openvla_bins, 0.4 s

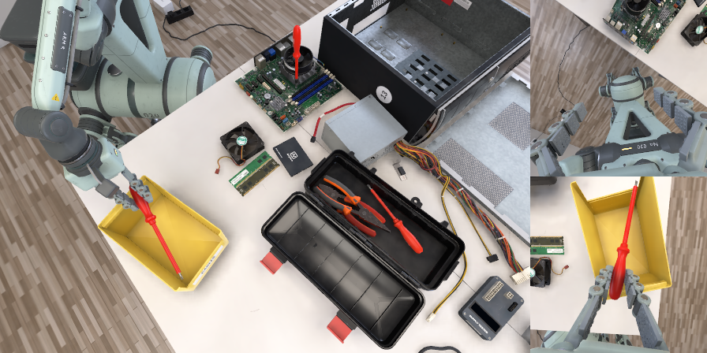R -272 48 654, 22 51 83, -86 50 -8, 23. L -143 -563 710, 5 38 92, -9 92 -37, 116. Camera 764, -5 -38 -92

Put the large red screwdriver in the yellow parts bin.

132 145 163 146 108 135 0 128 128 128 128 128 128 255
